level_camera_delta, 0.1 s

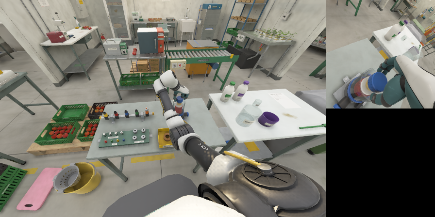R 117 504 577, -1 100 0, 91 1 42, 54, tips 15 12 125, 24 81 125, 6 80 126, -10 41 59, -22 40 53. Base. Head -22 46. Camera 685, 0 72 69, 100 0 0

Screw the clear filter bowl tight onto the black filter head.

R501500501501447500499t499501500i499499500m500500500r500499504l500499502 B500500500
